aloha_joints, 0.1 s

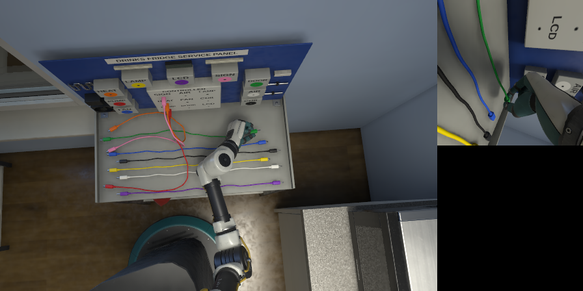R joints 5 16 84 -37 -56 4, 454 -484 43, -10 -76 -64, 99 -12 -1, 1, tips 15 36 124, 17 59 126, 6 44 63, -9 41 57, -21 41 51. Torso joints 440. Base. Camera 236 -290 1270, 17 -6 -98, -32 -95 0
[0.084, 0.285, 1.460, -0.639, -0.986, 0.075, 0.01, 0.015, 0.036, 0.124, 0.017, 0.059, 0.126, 0.006, 0.044, 0.063, -0.009, 0.041, 0.057, -0.021, 0.041, 0.051, 0.440, 0.000, 0.000, 0.000]

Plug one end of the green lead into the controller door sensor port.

[0.003, 0.306, 1.634, -0.456, -0.907, -0.160, 0.00, 0.017, 0.054, 0.117, 0.019, 0.040, 0.118, 0.006, 0.045, 0.062, -0.010, 0.043, 0.056, -0.021, 0.041, 0.051, 0.440, 0.000, 0.000, 0.000]
